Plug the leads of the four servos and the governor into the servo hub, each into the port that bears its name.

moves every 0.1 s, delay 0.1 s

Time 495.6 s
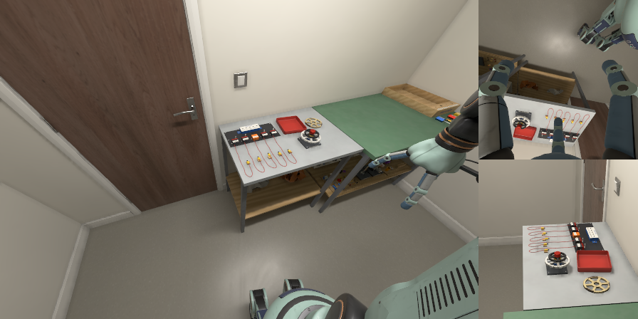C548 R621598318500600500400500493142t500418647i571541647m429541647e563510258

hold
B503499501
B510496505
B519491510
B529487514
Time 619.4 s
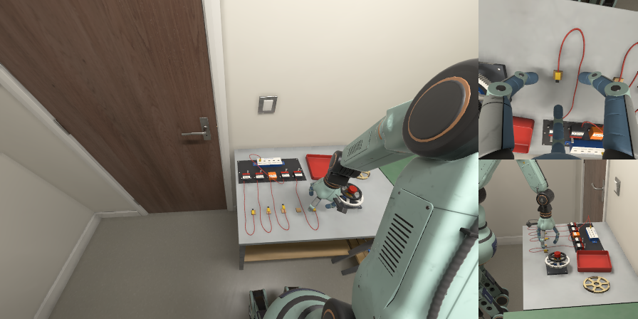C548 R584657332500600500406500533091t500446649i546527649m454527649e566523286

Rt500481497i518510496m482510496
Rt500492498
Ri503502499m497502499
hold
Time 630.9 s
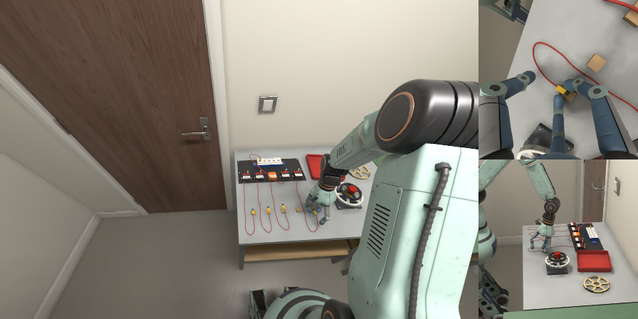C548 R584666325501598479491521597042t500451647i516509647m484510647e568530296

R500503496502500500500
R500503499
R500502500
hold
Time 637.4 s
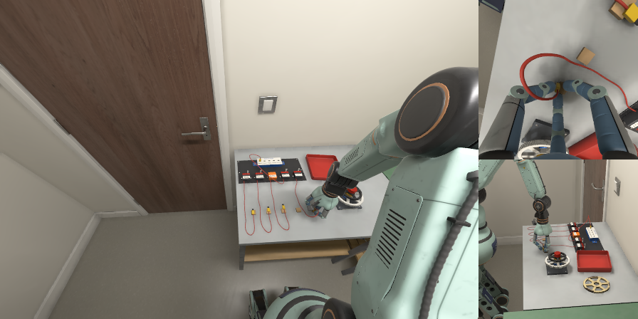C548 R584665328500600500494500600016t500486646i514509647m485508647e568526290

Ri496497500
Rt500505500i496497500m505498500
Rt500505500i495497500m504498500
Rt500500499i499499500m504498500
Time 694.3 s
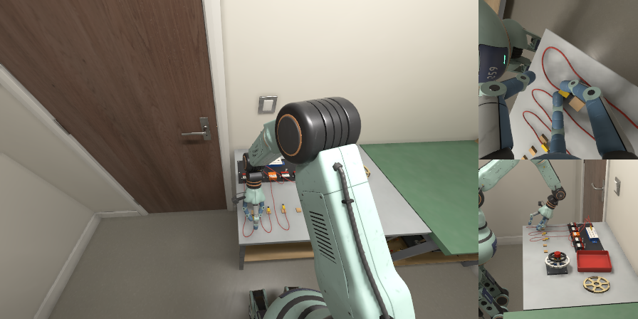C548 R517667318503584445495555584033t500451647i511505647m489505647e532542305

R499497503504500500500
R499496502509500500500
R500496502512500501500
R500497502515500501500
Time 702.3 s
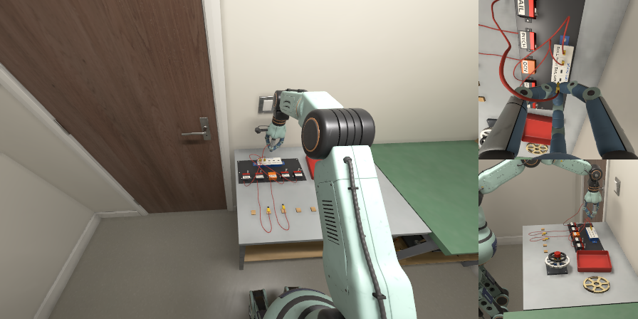C548 R542641398496600498535503594003t500490646i508505645m493504645e549553315

R500523500t500507497i492495496m507496496
R500518499t500506498i494496497m505497497
R500512500
R500507500
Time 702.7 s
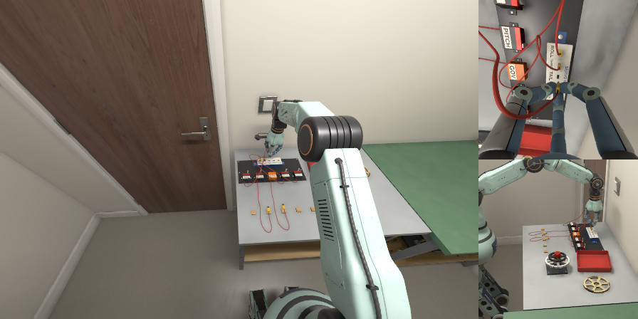C548 R543652399496600499536502593003t500489647i508505646m493504646e549558318

Rt500507497m506496497
hold
hold
hold
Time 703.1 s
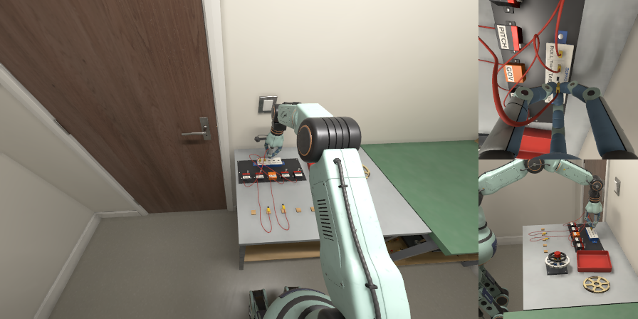C548 R543654399496600499536502593003t500490647i508505646m493504646e549559319

hold
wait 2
R501505500499500501500
R501511500
R501511500499500501500
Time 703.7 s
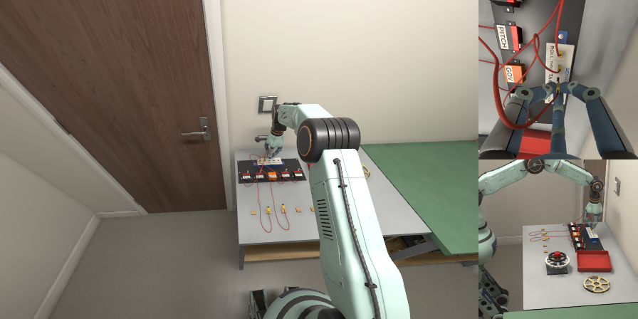C548 R543655399495600498536503593003t500490647i508505646m493504646e549559319

R500508499
R500504500
R500502500
hold
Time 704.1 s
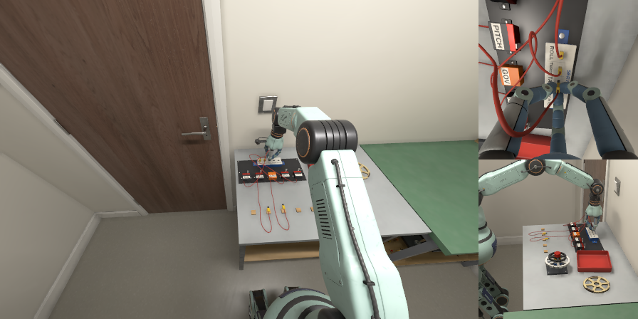C548 R543658399495600498536504593003t500490647i508505646m493504646e549561320

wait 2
R500501500
R500502500
R500503500
R500504500
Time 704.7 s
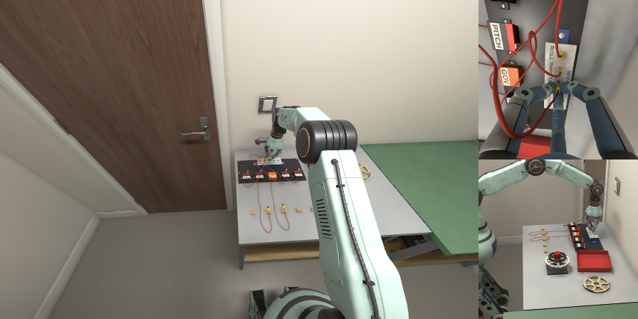C548 R543659399495600498536504593003t500490647i508505646m493504646e549562320

R500504500
R500504500
Rt500507496i492495496m507496496
Rt500508496i491495495m508495495
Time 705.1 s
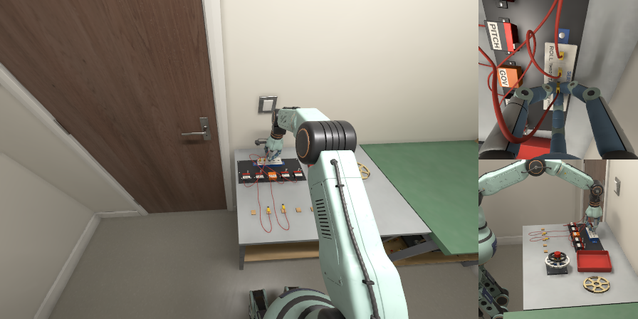C548 R543660399495600498536504593003t500490647i508505646m493504646e549562321

Rt500509495i490494494m509494494
Rm510494494
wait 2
Rt500513493i485490490m515491490
Rt500517490i481488486m519489486
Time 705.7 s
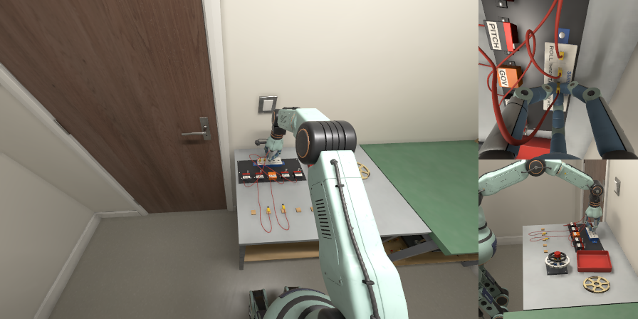C548 R543660399495600498536504593002t500490646i508505646m493504646e549562321

hold
hold
R500504500
R500505500
R499506500
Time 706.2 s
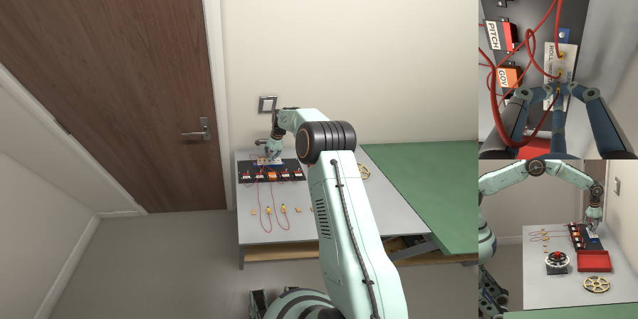C548 R543660399495600498536504593001t500491646i507505645m494504645e549562321

R499508500
R500508500
R500509500
hold
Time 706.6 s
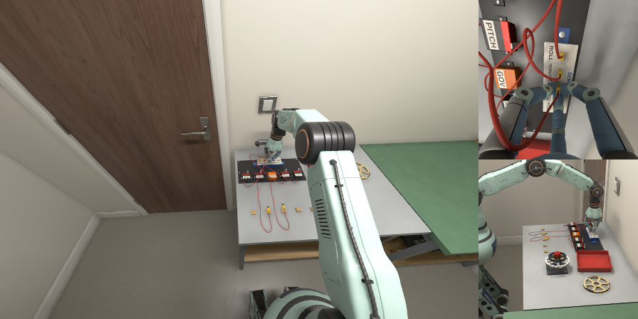C548 R543662399495600498536504593001t500491646i507505645m494504645e549563321

hold
hold
R499506500
R499508500
hold
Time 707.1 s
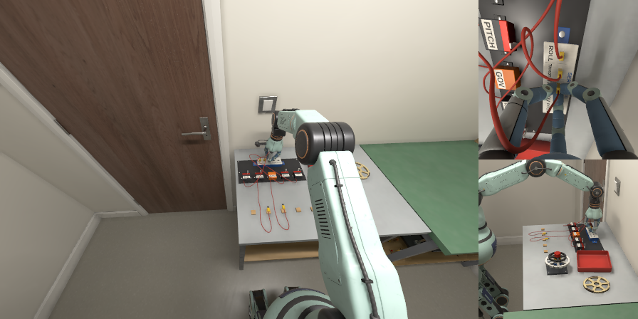C548 R543662399495600498536504593000t500491646i507505645m494504645e549563321

R499507500
R499505500
R499503500
R499501500
R499499500
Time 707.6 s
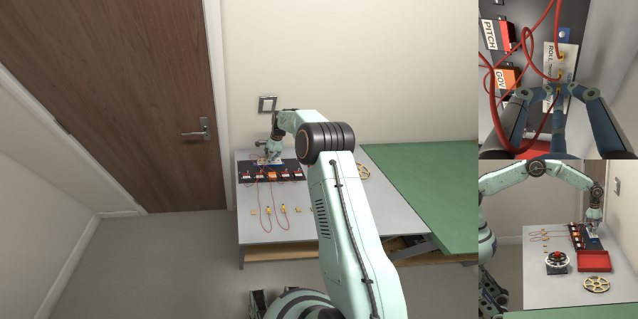C548 R543662399495600498536504593000t500491646i507506645m494504645e549563321

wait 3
Rt500514492i484489489m516490489
Rt500505496i494495495m506496495
Rt500494500i505501500m494503500
Rt500490501i509504502m490506502
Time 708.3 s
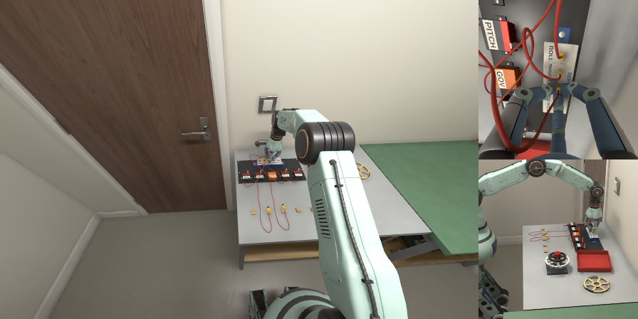C548 R543662399495600498536504593002t500490646i507506645m493504645e549563321

Rt500490501i510504502m489506502
Rt500494501m493504502
Rt500499500i503501500m497501500
hold
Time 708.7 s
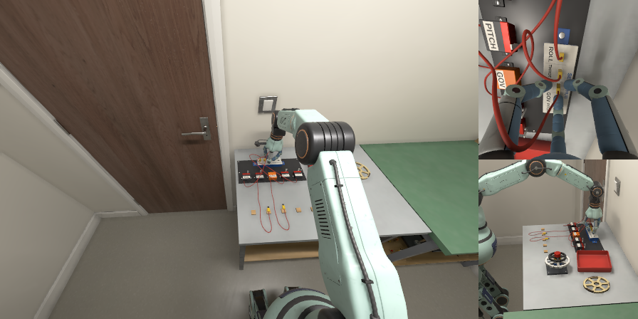C548 R543661399495600498536504593024t500480647i517510647m483510647e549563321

hold
Rm501500500
R500497500
R500491500
R500481500
R500472499
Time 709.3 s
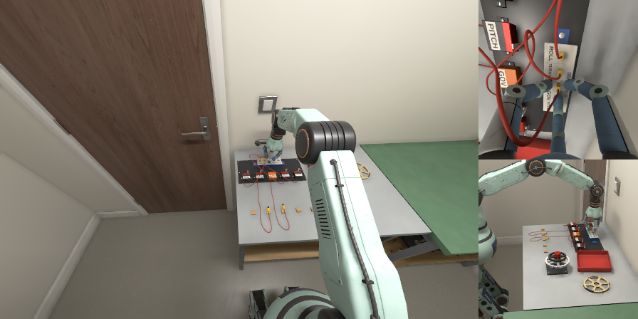C548 R543660399495600498536504593022t500481646i517510646m484509646e549562320

R500464498499499500500
R501457497498498500500
R502457489496496500500
R504465475494494500500
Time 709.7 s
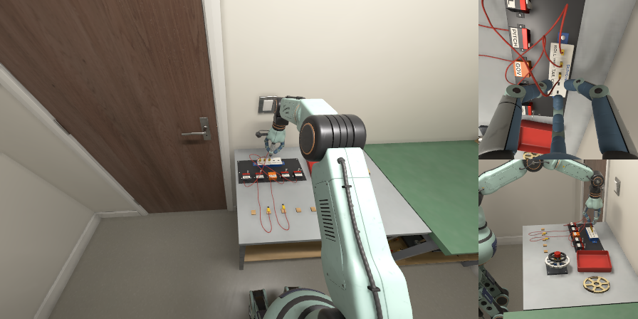C548 R543644398495600497534505594022t500481646i517510646m484509646e550555317

R506477463492492501500
R507490455491491501500
R507499452490490500500
R507502451489490500500
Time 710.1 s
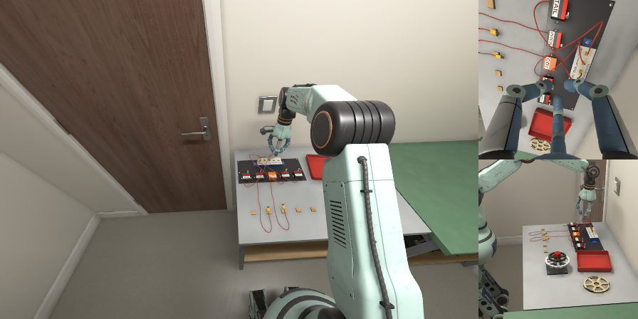C548 R546633383495599486524515596022t500481646i517510646m484509646e551544309

R507507453490490500500
R507514455490491500500
R507523458491491500500
R506531464492492501500
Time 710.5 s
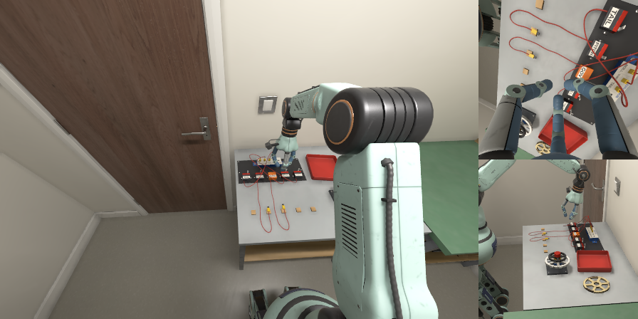C548 R549636362498596471509529595022t500481646i517510646m484509646e551536303

R505536466493493501500
R505537467494494500500
R504532472495495500500
R503526478496497500500
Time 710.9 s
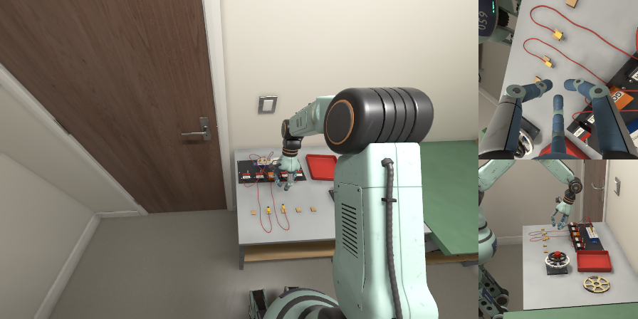C548 R551651346501592462499538592022t500481646i517510646m484509646e551537303

R502517486498498500500
R502511491499498500500
R501506495
hold
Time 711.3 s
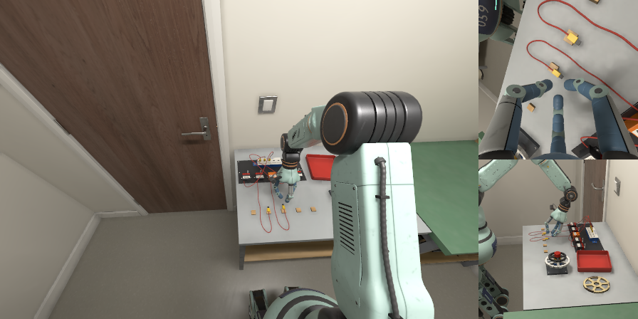C548 R553660339502591458494542591022t500481646i517510646m484509646e551539305

R500500500
R500500500
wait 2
R499502499t500505500i496498500m504498500
R497504498
R496505497t500505500m504498500
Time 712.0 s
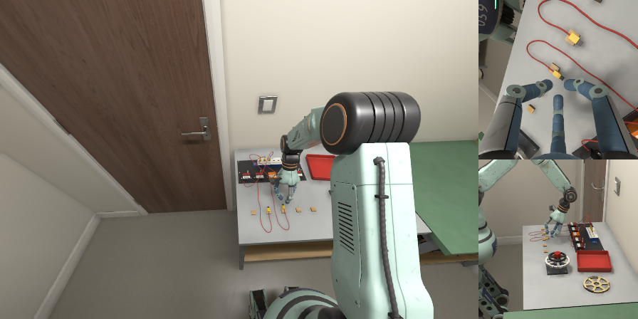C548 R553660338503591458494542591021t500482646i516509646m484509646e551539306

R497505497t500505500i496498500m504497500
R497505497t500504500i496498500m504497500
R497505497t500503500i496498500
R498505497t500503499i496498498m504498498
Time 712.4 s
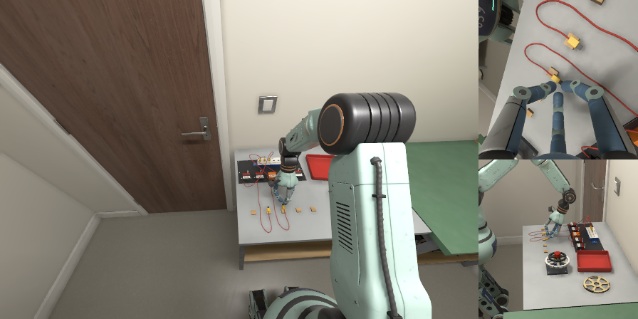C548 R551663337503591458494542591009t500489647i512507647m489506647e551540306

R499506498t500508496i491494494m510495494
R500506498t500500501i499499500m500500501
R500505498t500498501m498501502
R500502496
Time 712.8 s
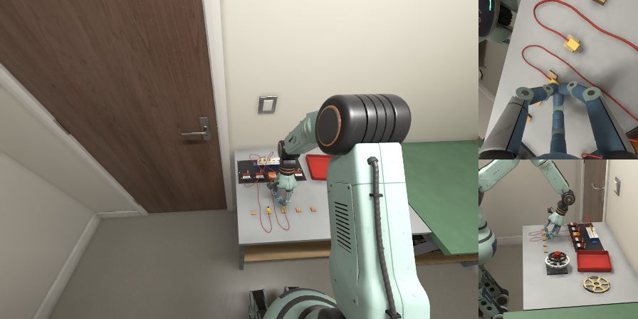C548 R551665336503591458494542591000t500492646i507504645m493504645e550541307

R499500492
R499500490
R500500491
R500500491
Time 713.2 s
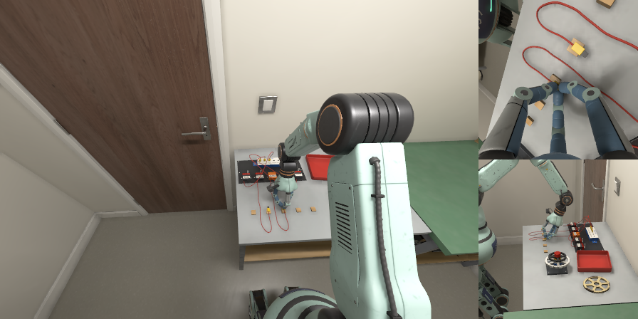C548 R550666333503591458494542591004t500490646i508505646m492505647e550539306

R499500490499500500500
R499501489
R499501490i499500500
hold
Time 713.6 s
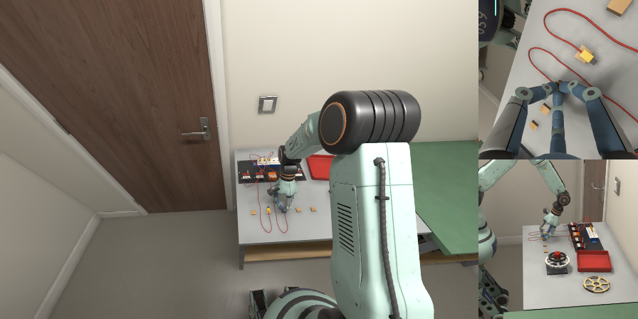C548 R550665329503591458494542590005t500490646i509505646m491505647e550538305

R500501498
hold
Rm501501499
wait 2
Rt500487499i509505499m490505500
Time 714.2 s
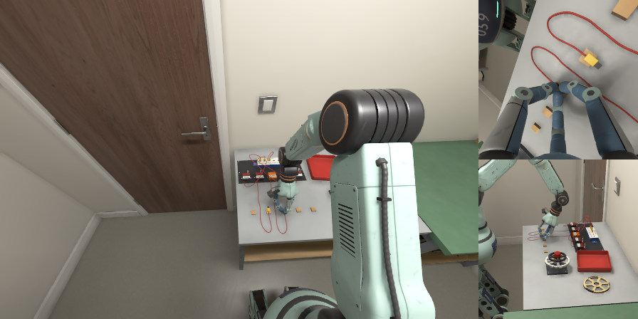C548 R550665327503591458494543590005t500490646i509505647m490505646e550537304

Rt500486500i508505499m491504499
Rt500484500i508505499m491505499
Rt500480501i504503501m497502501
Rt500479501i501501501m500501501
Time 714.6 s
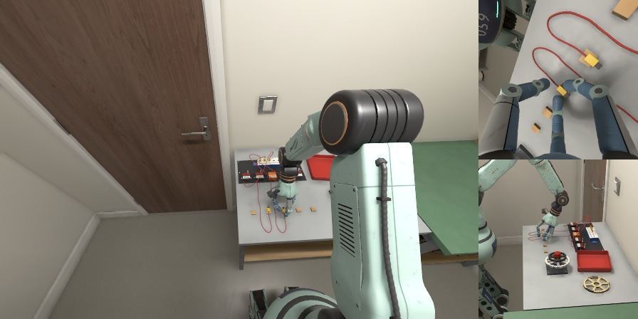C548 R550666327503590457494543590028t500474646i517509645m482509645e550537304

Rt500481500m502500501
hold
Ri499499500
hold
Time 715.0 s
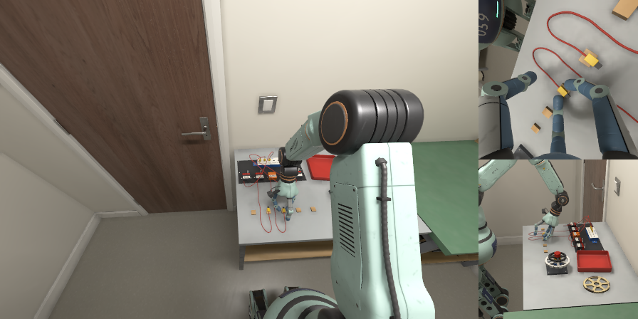C548 R550666327503590457494543590042t500452647i517510646m483510646e550537304

Rt500499500
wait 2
R500496500t500505500i496498500m504498500
R500492501
R500494503t500505500i496498500m504497500
R500497507t500505500i496498500m504497500
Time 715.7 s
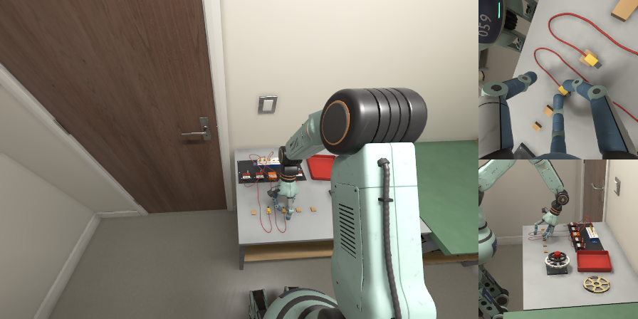C548 R550664327503590457494543590036t500455647i514508646m486508647e550536303

R500499508t500505500i496498500m504497500
R501500508t500505500i496498500m504498500
R501500508t500505500
R500500508t500505500
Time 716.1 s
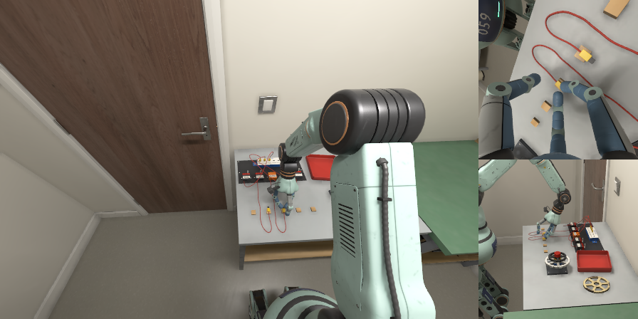C548 R550663331503590457494543590026t500461647i510506647m490505647e550537304

R500503504t500505500
R500506500t500505500
R500506498t500505500
R500504498t500506500
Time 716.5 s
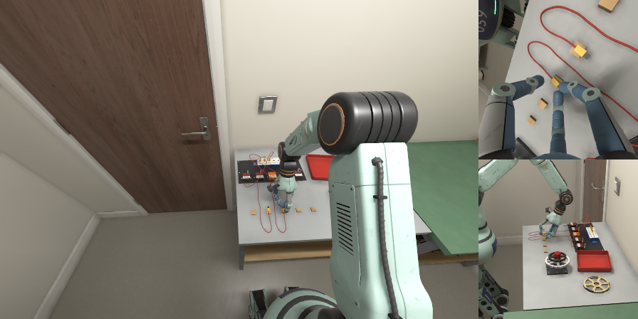C548 R550664332503590457494543590020t500467647i509505646m491505647e550539306

R499502495t500506500
R499501492t500506500
R499500491t500506500
R499500490t500506500
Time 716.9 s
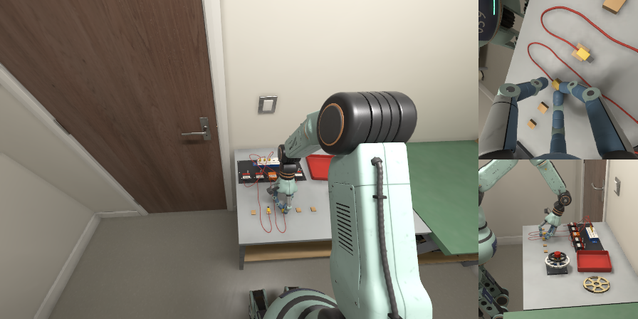C548 R550666330503590457494543590015t500474647i509505646m491505647e550539305

R499500490t500506500
R499500491t500506500
R499500495t500506500
Rt500506500
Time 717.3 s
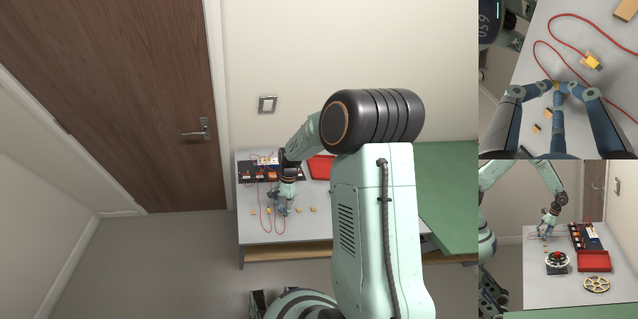C548 R550666326503590458494543590010t500481647i508505646m491505647e550537304

Rt500506500
Rt500502499i498499499m502499499
Rt500505497i493495496m507496496
Rt500502500i501500500m499500500
